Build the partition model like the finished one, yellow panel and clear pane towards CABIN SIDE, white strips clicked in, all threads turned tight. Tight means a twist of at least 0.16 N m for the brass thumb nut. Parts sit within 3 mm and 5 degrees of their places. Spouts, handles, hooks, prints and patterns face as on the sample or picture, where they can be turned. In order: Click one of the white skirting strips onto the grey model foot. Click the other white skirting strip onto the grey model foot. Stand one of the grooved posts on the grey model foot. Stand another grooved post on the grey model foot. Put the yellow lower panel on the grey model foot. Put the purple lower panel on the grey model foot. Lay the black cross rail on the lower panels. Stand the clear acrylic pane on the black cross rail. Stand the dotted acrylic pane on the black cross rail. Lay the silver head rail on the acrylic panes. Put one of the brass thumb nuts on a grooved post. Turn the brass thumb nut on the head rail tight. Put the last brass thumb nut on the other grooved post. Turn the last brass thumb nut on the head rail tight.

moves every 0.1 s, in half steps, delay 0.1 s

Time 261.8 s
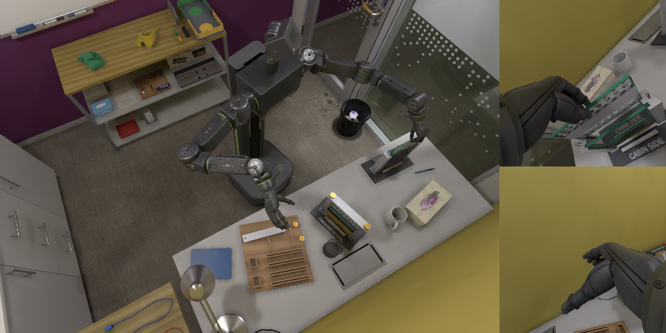C564 R530749321574553459469473409081t513490603i518589604m503590605r489590602l476588586e436755384 L695809431505600499456503590001t512467605i520454605m504454605r492464547l483467544e637775509

L502508504497500503500
L500506503
hold
hold
hold
L499514502
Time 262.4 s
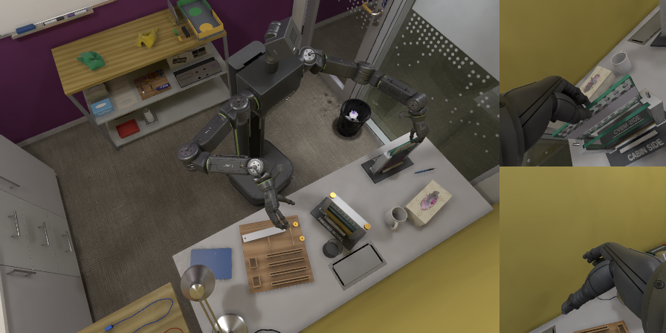C564 R530749321574553459469473409081t513490603i518589604m503590605r489590602l476588586e436755384 L696810431503600497456504590001t512467605i520454605m504454605r492464547l483467544e637775509

L499530502
L499552502
L499566502
L497578503
L497582503
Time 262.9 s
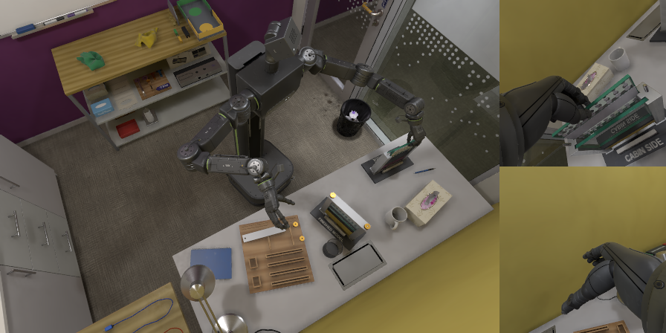C564 R530749321574553459469473409081t513490603i518589604m503590605r489590602l476588586e436755384 L696819431503600498456504590001t512467605i520454605m504454605r492464547l483467544e636778508

L497570503
L499552502
L499534502
L497524500
L497514503
